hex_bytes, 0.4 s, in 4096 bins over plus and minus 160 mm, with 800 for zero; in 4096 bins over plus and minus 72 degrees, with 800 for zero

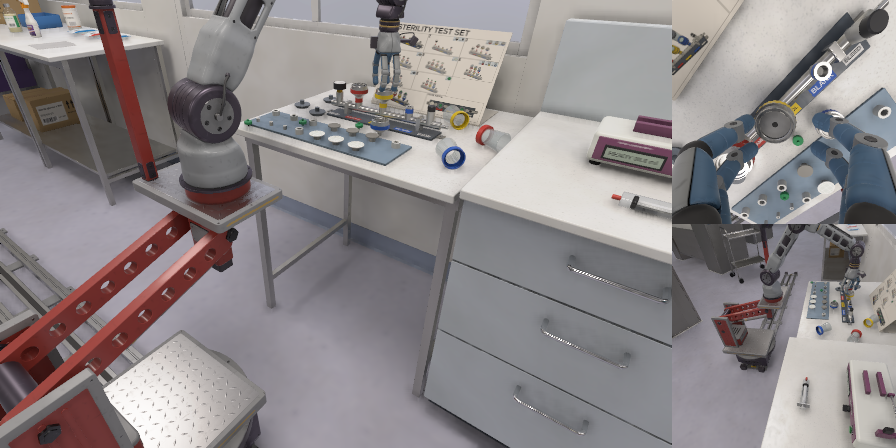R 153 322 1287, -1 100 0, 16 0 -99, 64, tips 18 -40 146, 18 40 146, -18 40 146, -18 -40 147. Base. Camera 1316, 0 55 83, 100 0 0

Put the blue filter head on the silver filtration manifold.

7359D57A67FB7FD37F7C6800800800800800800800800800800800800800800800
